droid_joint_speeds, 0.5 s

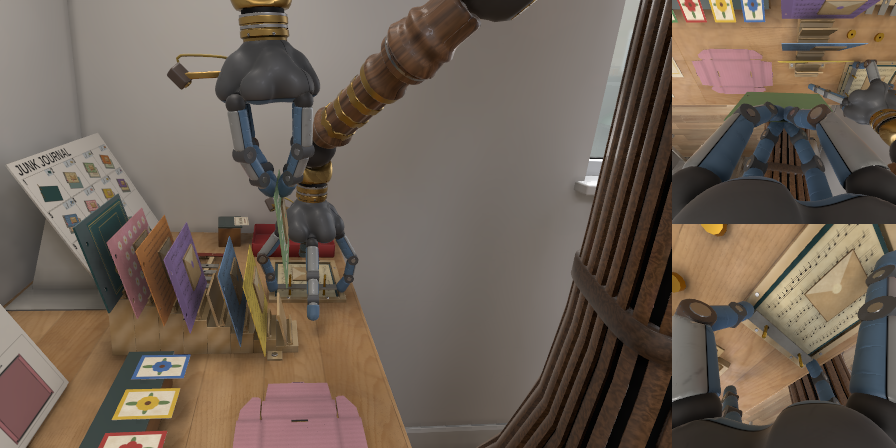R joints -73 78 131 104 115 54 -61, 504 -41 29, 1 -2 -100, -95 -30 0, 117, tips 0 -68 179, 138 0 165, 0 69 179, -140 0 163. L joints 48 107 -118 128 -86 57 44, 497 208 291, -10 -3 -99, 88 -47 -7, 0, tips 0 10 178, 11 0 178, 0 -10 178, -11 0 178. Torso joints 509. Base. Camera 317 799 434, 15 -94 -30, -98 -18 6

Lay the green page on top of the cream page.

[0.00, -0.01, 0.01, -0.01, 0.01, -0.01, 0.00, 0.27, 0.000, -0.041, 0.006, -0.029, 0.000, 0.022, 0.000, 0.037, 0.005, 0.027, 0.000, 0.020, 0.00, 0.00, 0.00, 0.00, 0.00, 0.00, 0.00, 1.00, 0.000, 0.000, 0.000, 0.000, 0.000, 0.000, 0.000, 0.000, 0.000, 0.000, 0.000, 0.000, 0.000, 0.000, 0.000, 0.000]
